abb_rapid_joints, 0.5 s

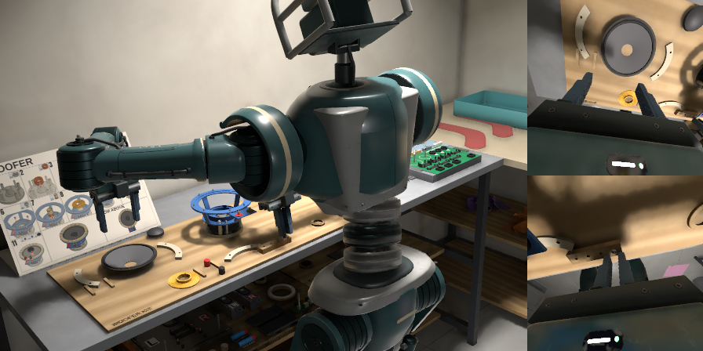R joints 75 29 -102 110 -97 78 -98, 323 -77 47, -20 0 -98, -1 -100 0, 13. L joints 93 58 -101 95 -89 81 -143, 482 315 156, 1 -1 -100, -1 -100 1, 77. Torso joints 447. Base. Camera -816 885 776, 73 -58 -36, -63 -77 -6
T_ROB_R: MoveAbsJ [75.3,29.2,-102.4,110.2,-97.3,78.1,-97.6], vmax, fine, tool0;
T_ROB_R: g_MoveTo 12.7;
T_ROB_L: MoveAbsJ [92.9,57.8,-100.6,95.2,-89.0,81.1,-143.1], vmax, fine, tool0;
T_ROB_L: g_MoveTo 77.1;
Set_torso [446.5];
Set_base [0.0,0.0,0.0];

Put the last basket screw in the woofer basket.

T_ROB_R: MoveAbsJ [74.4,29.0,-103.0,109.4,-98.3,77.3,-98.0], vmax, fine, tool0;
T_ROB_R: g_MoveTo 0.0;
Set_base [-0.1,0.0,0.0];
